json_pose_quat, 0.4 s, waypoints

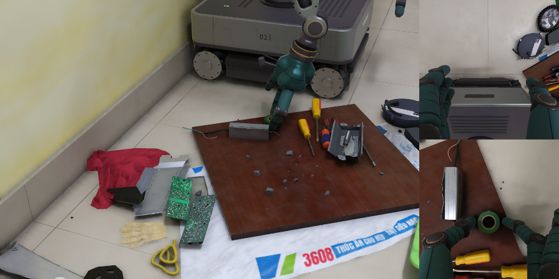R 123 -534 49, -32 -8 -94, -25 97 0, 72, tips 0 -51 231, 37 164 207, 0 49 234, -37 164 207. L 449 -45 338, 0 0 -100, 0 -100 0, 202, tips 0 120 232, 37 -117 234, 0 -117 234, -37 -117 234. Camera 573 -2116 963, -34 78 -52, 92 39 -3
{"right": {"position": [0.123, -0.534, 0.049], "rotation": [0.165, 0.124, -0.978, 0.021], "gripper": 0.072, "thumb": [0.000, -0.051, 0.231], "index": [0.037, 0.164, 0.207], "middle": [0.000, 0.049, 0.234], "ring": [-0.037, 0.164, 0.207]}, "left": {"position": [0.449, -0.045, 0.338], "rotation": [0.001, -1.000, 0.000, 0.001], "gripper": 0.202, "thumb": [0.000, 0.120, 0.232], "index": [0.037, -0.117, 0.234], "middle": [0.000, -0.117, 0.234], "ring": [-0.037, -0.117, 0.234]}}

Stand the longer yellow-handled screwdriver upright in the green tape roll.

{"right": {"position": [0.123, -0.533, 0.048], "rotation": [0.164, 0.126, -0.978, 0.018], "gripper": 0.064, "thumb": [0.000, -0.047, 0.231], "middle": [0.000, 0.044, 0.234]}, "left": {"position": [0.449, -0.046, 0.338], "rotation": [0.000, -1.000, 0.000, 0.001]}}
